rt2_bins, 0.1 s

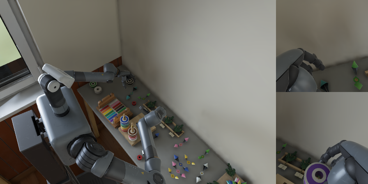R 540 -4 234, -8 35 -93, 97 24 1, 35, tips 16 11 124, 26 79 125, 6 45 64, -13 42 57. L 558 382 137, 12 -33 -94, -94 -34 0, 48, tips 17 -2 124, 28 -90 125, 6 -44 75, -13 -40 66. Camera 67 -662 1479, 30 55 -78, 88 -48 -1

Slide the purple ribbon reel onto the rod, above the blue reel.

0 114 137 131 128 128 142 203 128 128 128 128 128 128 128 128 128 128 128 128 128 128 128 128 128 128 128 128 128 128 128 128 128 128 128 128 128 128 128
